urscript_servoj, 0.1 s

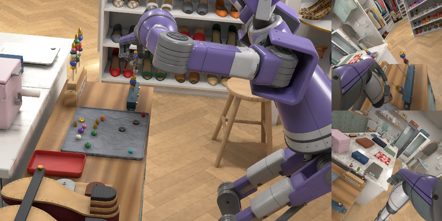R joints 150 58 -68 88 -96 103 -152, 517 -324 420, 0 0 -100, 100 0 0, 96, tips 15 -12 123, 21 106 124, 4 106 125, -13 107 122. L joints 132 26 -94 108 72 -58 46, 511 -64 161, 2 -2 -100, -72 69 -3, 5, tips 18 -32 107, 18 -60 109, 6 -44 67, -10 -42 60. Torso joints 348. Base. Camera 343 1640 879, 2 -89 -46, -99 -7 9
servoj([2.6104, 1.0178, -1.1944, 1.5308, -1.6699, 1.8017, -2.6569]) # right
rq_move(0) # right
set_thumb([0.015, -0.012, 0.123]) # right
set_index([0.021, 0.106, 0.124]) # right
set_middle([0.004, 0.106, 0.125]) # right
set_ring([-0.013, 0.107, 0.122]) # right
servoj([2.3111, 0.4515, -1.6483, 1.8814, 1.2545, -1.0129, 0.8067]) # left
rq_move(243) # left
set_thumb([0.018, -0.032, 0.107]) # left
set_index([0.018, -0.060, 0.109]) # left
set_middle([0.006, -0.044, 0.067]) # left
set_ring([-0.010, -0.042, 0.060]) # left
set_torso([0.348])
set_base([0.000, 0.000, 0.0000])

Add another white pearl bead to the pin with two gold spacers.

servoj([2.6107, 1.0170, -1.1944, 1.5304, -1.6700, 1.8016, -2.6564]) # right
servoj([2.3164, 0.4273, -1.6392, 1.8843, 1.2518, -1.0280, 0.8337]) # left
rq_move(255) # left
set_thumb([0.017, -0.035, 0.105]) # left
set_index([0.019, -0.055, 0.107]) # left
set_middle([0.006, -0.044, 0.066]) # left
set_ring([-0.010, -0.042, 0.059]) # left
